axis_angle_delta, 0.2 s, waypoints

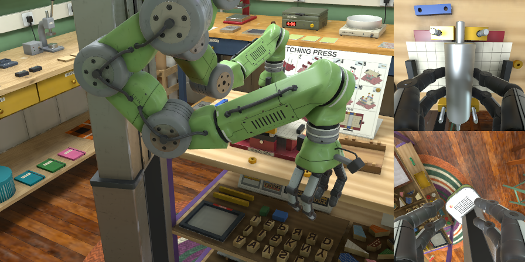R 345 -190 196, 0 0 -100, -65 -76 0, 48, tips 18 -32 146, 18 32 147, -18 32 146, -18 -32 147. L 231 440 124, 1 1 -100, 94 -35 0, 36, tips 18 26 146, 18 -27 146, -18 -26 146, -18 26 146. Base. Camera 278 -943 715, -20 88 -43, 98 20 -4

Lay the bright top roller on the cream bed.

right position: 0.0 -0.1 0.0; rotation: 0.99 -0.16 0.05 0.1; gripper: 4.8; thumb: 0.0 -0.1 0.0; index: 0.0 0.0 0.0; middle: 0.0 0.0 0.0; ring: 0.0 0.0 0.0
left position: -0.1 0.0 -0.1; rotation: 0.87 -0.39 0.29 0.1; gripper: 2.1; thumb: 0.0 -3.3 -1.7; index: 0.0 4.7 -2.6; middle: 0.0 4.7 -2.7; ring: 0.0 -4.6 -2.6
base: 0.0 0.0 0.0
